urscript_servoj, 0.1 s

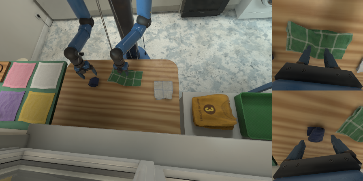R joints 0 -3 111 3 -99 -19, 446 -201 240, 16 6 -99, -35 94 0, 88. L joints -27 0 102 -1 -100 19, 407 51 205, 5 -1 -100, 14 99 0, 45. Torso joints 718. Base. Camera 812 276 1028, -31 -14 -94, -8 99 -12
servoj([-0.0066, -0.0560, 1.9459, 0.0577, -1.7259, -0.3336]) # right
rq_move(17) # right
servoj([-0.4740, 0.0006, 1.7834, -0.0131, -1.7396, 0.3339]) # left
rq_move(133) # left
set_torso([0.718])
set_base([0.000, 0.000, 0.0000])

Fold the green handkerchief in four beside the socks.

servoj([-0.4741, 0.0008, 1.7762, -0.0136, -1.7331, 0.3359]) # left
